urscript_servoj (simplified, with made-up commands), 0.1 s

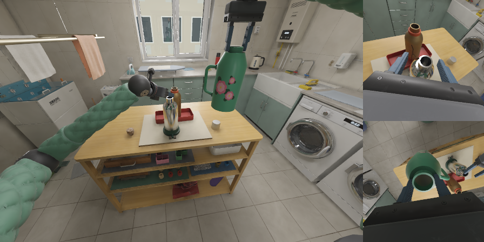R joints 132 53 -98 106 -59 107 -119, 636 -283 534, 0 0 -100, 9 100 0, 51. L joints 65 32 -52 118 43 -70 -144, 806 -16 298, 71 -51 -49, -58 -81 0, 74. Torso joints 646. Base. Head -8 35. Camera 149 -13 572, 81 -11 -58, -14 -99 0
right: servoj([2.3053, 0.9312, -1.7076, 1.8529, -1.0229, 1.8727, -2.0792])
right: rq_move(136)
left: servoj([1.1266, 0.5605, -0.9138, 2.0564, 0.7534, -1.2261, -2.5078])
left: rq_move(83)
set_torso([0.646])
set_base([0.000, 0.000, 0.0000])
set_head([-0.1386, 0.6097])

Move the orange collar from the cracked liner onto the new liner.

right: servoj([2.3049, 0.9311, -1.7076, 1.8514, -1.0228, 1.8727, -2.0801])
right: rq_move(158)
left: servoj([1.1521, 0.5276, -0.9193, 1.9417, 0.7880, -1.1344, -2.5890])
set_base([0.000, 0.000, 0.0007])
